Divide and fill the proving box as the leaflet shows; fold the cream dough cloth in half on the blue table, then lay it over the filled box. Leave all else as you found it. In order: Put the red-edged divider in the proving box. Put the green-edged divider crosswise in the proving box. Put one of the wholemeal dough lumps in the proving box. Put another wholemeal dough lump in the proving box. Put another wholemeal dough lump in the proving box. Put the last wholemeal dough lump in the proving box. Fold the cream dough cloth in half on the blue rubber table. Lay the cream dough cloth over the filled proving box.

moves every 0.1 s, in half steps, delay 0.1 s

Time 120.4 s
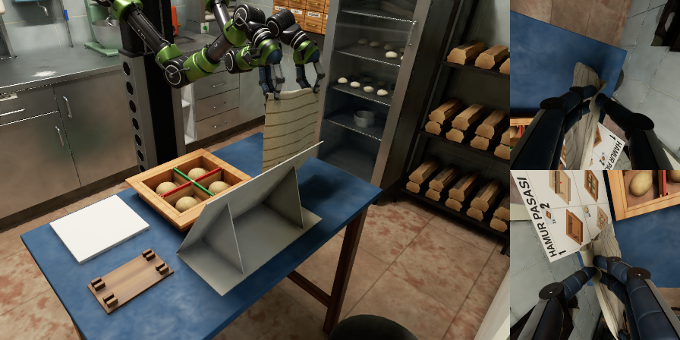C533 R517594502519594471446535577000t500494647i512507648m488506648e435599565 L551601536528594480577466446000t500508647i512493648m488493648e486602618

B502457501
B503449500
B504443500
B504440501
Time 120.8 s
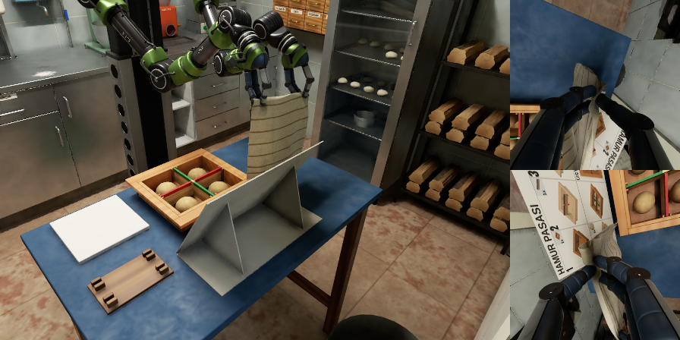C533 R505594488519594471446535577000t500494647i512507648m488506648e423600552 L539601522528594480577466446000t500508647i512493648m488493648e474602605

B504438501
B504438501
L500498503 B504439501
B504443501
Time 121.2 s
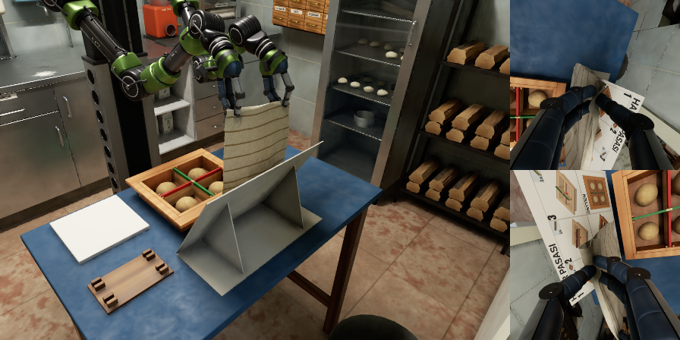C533 R487594468520594471446535577000t500494647i512507648m488506648e406599532 L521601502528594481577466446000t500508647i512493648m488493648e456602585

B504449501
B503457500
B502466500
B501477500
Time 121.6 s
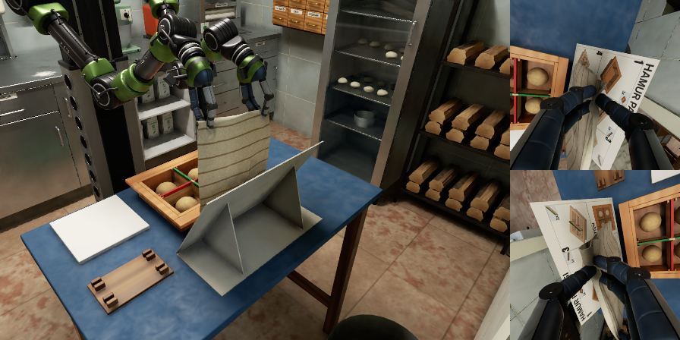C533 R472594450520594472446535577000t500494647i512507648m488506648e391599515 L506601484528594481577466446000t500508647i512493648m488493648e441602569

B501488500
hold
hold
hold
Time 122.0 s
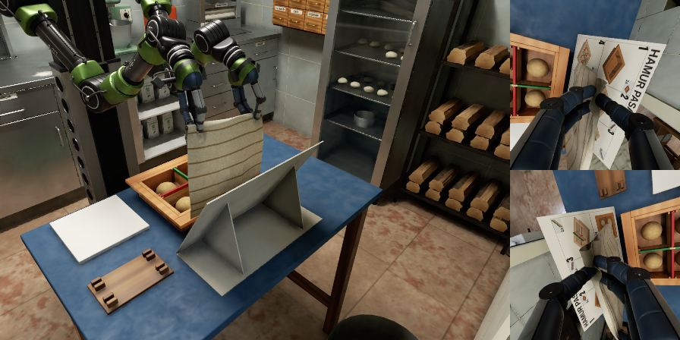C533 R468594446520594471446535577000t500494647i512507648m488506648e387599510 L502601480528594481577466446000t500508647i512493648m488493648e437603564

hold
hold
hold
hold
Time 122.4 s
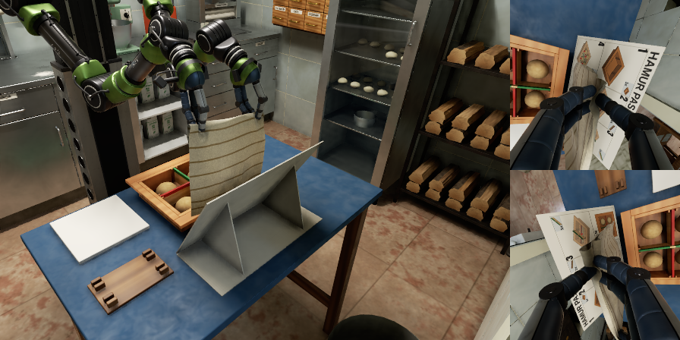C533 R469594447520594471446535576000t500494647i512507648m488506648e387599510 L503601481528594481577466446000t500508647i512493648m488493648e437602564

hold
R501498504
hold
hold
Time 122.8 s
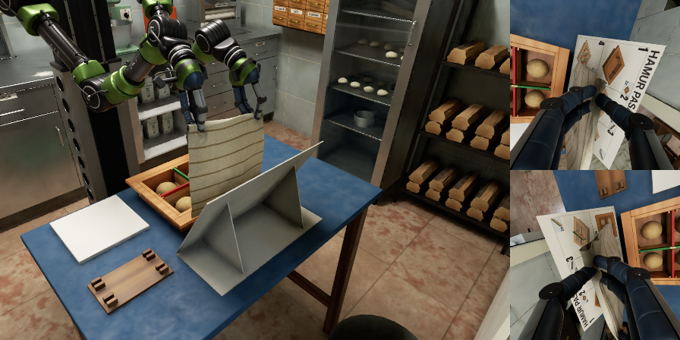C533 R468594446520594471446535577000t500494647i512507648m488506648e387599510 L502601480528594481577466446000t500508647i512493648m488493648e437602564

hold
hold
hold
hold
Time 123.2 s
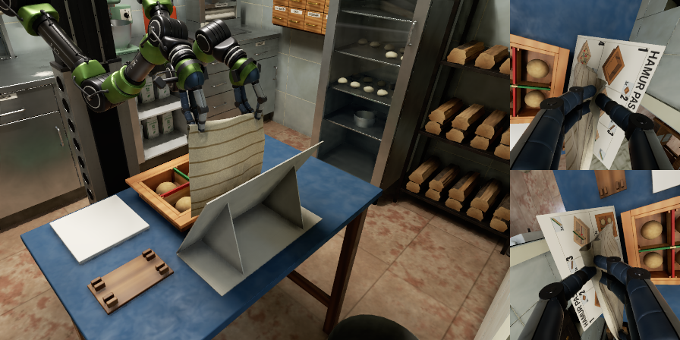C533 R468594446520594471446535577000t500494647i512507648m488506648e387599510 L502601481528594481577466446000t500508647i512493648m488493648e437602564

hold
hold
R494500505 L495498504
R480514517 L481498518
R463532531503500500500 L465502533501500502500
